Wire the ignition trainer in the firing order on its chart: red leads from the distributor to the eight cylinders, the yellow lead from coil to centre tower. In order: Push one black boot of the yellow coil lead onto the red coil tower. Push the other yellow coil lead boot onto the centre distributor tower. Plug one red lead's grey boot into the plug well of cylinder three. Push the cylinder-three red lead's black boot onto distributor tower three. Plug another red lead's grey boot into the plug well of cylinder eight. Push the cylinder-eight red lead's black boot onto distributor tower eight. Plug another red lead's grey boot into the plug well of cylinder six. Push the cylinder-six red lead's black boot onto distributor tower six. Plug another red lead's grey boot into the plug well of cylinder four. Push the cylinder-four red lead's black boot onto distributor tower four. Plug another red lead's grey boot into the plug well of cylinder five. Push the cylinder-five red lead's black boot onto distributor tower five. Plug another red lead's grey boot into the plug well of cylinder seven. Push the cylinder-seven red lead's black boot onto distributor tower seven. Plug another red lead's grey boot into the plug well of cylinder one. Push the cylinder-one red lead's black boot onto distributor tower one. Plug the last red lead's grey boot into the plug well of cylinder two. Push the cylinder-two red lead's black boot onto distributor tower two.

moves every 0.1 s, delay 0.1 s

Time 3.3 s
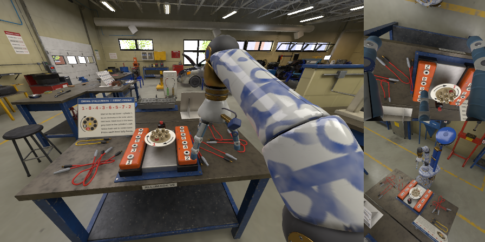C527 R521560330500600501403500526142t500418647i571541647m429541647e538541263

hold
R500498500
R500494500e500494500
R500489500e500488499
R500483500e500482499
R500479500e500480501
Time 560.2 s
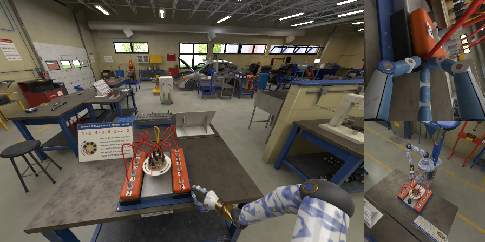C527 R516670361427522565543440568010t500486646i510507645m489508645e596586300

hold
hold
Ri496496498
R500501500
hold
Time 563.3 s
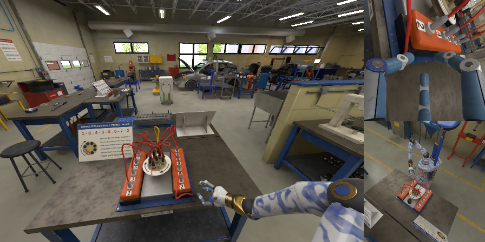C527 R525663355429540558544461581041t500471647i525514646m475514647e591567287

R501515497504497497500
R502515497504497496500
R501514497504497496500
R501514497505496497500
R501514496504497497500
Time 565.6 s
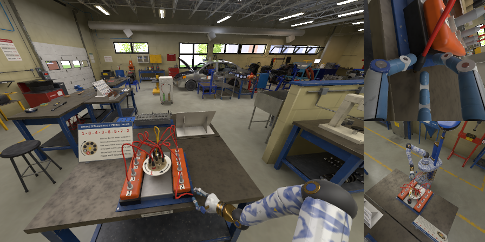C527 R518678359430534563544451575032t500476646i521512647m479512646e596586301

R497502503
hold
hold
Rt500502500i497498500m502499500
Rt500508500i492495500m507496500
R500500500t500512500i490494500m510494500
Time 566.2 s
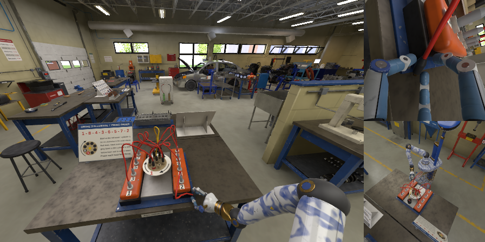C527 R517678361430534563545451575032t500476646i521512647m479512646e595587301

Rt500504498i494496497m505496498
Rt500511493i484491489m516490490
Rt500518488i473485479m524483481
Rt500520487i471483477m523484481
Rt500520489i481486486m515485489
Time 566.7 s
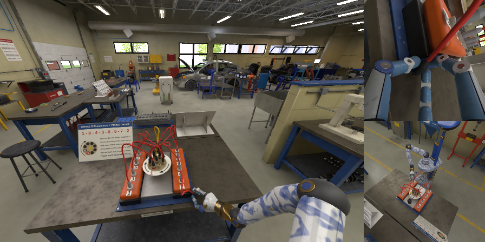C527 R517678361430534563545451575008t500484645i507507642m494508641e595587302

Rt500516492i489491493m503492498
R500500500t500514494i490494495m509492495
Ri490493494
Rt500515493i489492493m511491493
Rt500516492i488492492
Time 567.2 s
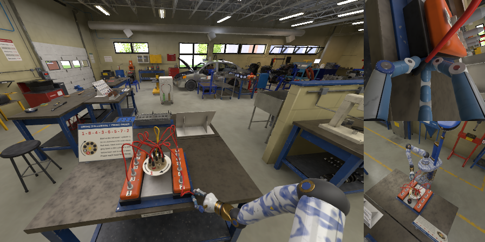C527 R517678361430534563545451575005t500484645i505504642m494507641e595587302

hold
hold
hold
R503493499
R506486497e503488488
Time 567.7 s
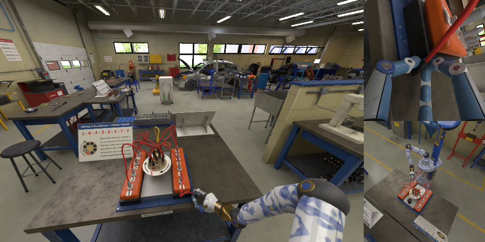C527 R517677360430534563545451575006t500484646i505506642m494507642e595586301

R508482495
R510480494498501501500
R512474492494502502500
R516468489491503502500
R519464486488503502500t500518491i486489490m513490491
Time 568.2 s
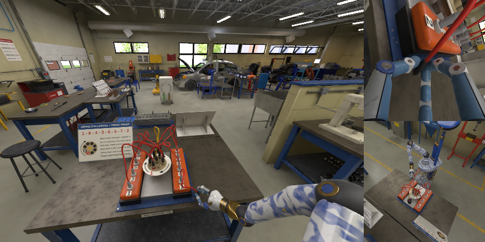C527 R523665356432538563547458577006t500484646i505506642m494507642e594571289

R521462485486504503500t500520489i484487487m515488488
R521462485485504503500t500522487i481486484m518487486
R521462485485504503500t500523486i480485483m519486485
R521462484485504503500i480486483
R521461484486504503500
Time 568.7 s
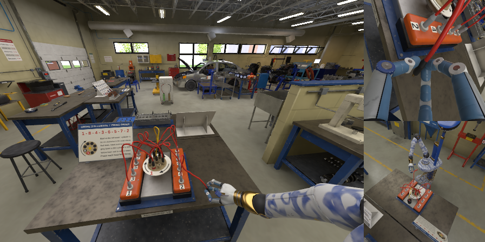C527 R534646348435551556555481581005t500484646i506505642m495506641e574548266

R521462485486503503500
R520465485486503503500
R513477490490502502500
hold
R501499501
